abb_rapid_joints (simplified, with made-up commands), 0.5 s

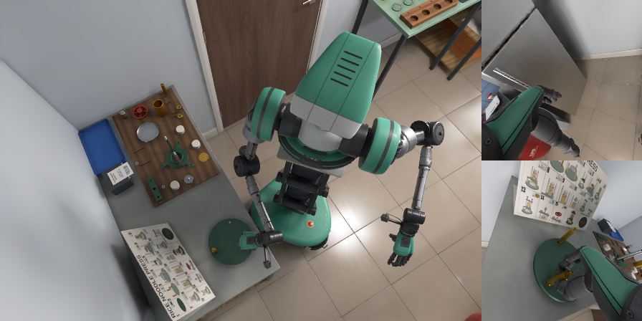R joints 20 10 -42 86 -14 -107 107, 435 -143 81, 0 0 -100, 29 -96 0, 11, tips 15 34 124, 24 58 125, 6 63 125, -10 42 56, -22 42 51. L joints -61 34 34 126 41 -41 10, 235 442 119, -1 0 -100, -98 -17 1, 96, tips 15 12 123, 21 -106 124, 4 -106 125, -13 -107 122, -28 -104 102. Torso joints 439. Base. Camera 619 -23 1609, -35 -18 -92, -35 94 -5
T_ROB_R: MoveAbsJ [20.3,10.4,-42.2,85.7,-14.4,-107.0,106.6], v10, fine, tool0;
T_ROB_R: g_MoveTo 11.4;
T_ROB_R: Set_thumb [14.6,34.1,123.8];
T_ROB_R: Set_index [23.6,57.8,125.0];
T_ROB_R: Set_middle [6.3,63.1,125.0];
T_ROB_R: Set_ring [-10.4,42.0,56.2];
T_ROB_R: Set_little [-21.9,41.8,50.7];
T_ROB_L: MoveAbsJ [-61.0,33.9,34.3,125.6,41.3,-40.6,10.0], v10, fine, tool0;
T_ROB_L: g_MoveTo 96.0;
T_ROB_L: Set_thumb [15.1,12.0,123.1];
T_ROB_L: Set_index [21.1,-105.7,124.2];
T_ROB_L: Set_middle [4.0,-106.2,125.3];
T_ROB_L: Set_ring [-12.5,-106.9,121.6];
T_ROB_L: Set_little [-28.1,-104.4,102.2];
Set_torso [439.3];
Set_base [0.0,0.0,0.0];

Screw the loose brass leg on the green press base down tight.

T_ROB_R: MoveAbsJ [20.4,10.3,-42.4,85.2,-14.9,-107.7,106.6], v10, fine, tool0;
T_ROB_R: g_MoveTo 0.0;
T_ROB_R: Set_thumb [14.6,39.5,122.8];
T_ROB_R: Set_index [23.1,55.8,124.5];
T_ROB_R: Set_middle [6.3,61.6,124.5];
T_ROB_R: Set_ring [-10.4,43.0,56.2];
T_ROB_R: Set_little [-21.2,41.0,51.1];
T_ROB_L: MoveAbsJ [-61.1,33.8,34.4,125.8,41.1,-40.6,10.1], v10, fine, tool0;
Set_base [-0.1,0.1,0.0];
